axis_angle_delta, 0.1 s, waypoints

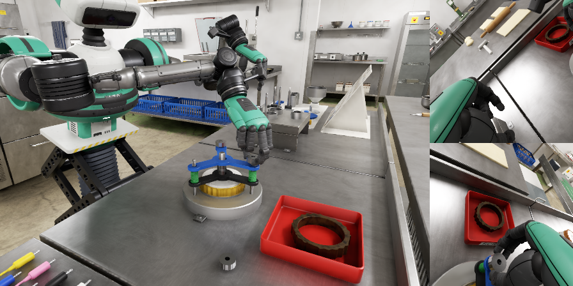R 647 -1 128, 0 1 -100, 93 -37 -1, 22, tips 14 27 125, 24 66 125, 6 64 125, -10 42 60, -22 41 54. L 489 282 237, 7 0 -100, -100 6 -7, 20, tips 15 -23 124, 15 -71 126, 6 -44 74, -10 -41 66, -22 -39 59. Base. Camera 905 -506 369, -55 76 -35, 81 58 0

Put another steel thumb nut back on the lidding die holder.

right position: 0.0 0.0 -0.1; rotation: -0.11 0.07 -0.99 3.7; gripper: 0.9; thumb: 0.2 0.5 -0.1; index: -0.1 -0.2 -0.1; middle: 0.0 -0.3 -0.1; ring: 0.0 -0.2 0.1; little: 0.0 0.0 0.1
left position: 0.0 0.0 -0.1; rotation: -0.69 0.72 0.07 0.8; gripper: 2.0; thumb: 0.0 -0.1 0.0; index: -0.1 0.0 0.0; middle: 0.0 0.0 0.0; ring: 0.0 0.0 -0.1; little: 0.0 0.0 -0.1
base: 0.0 0.0 0.0
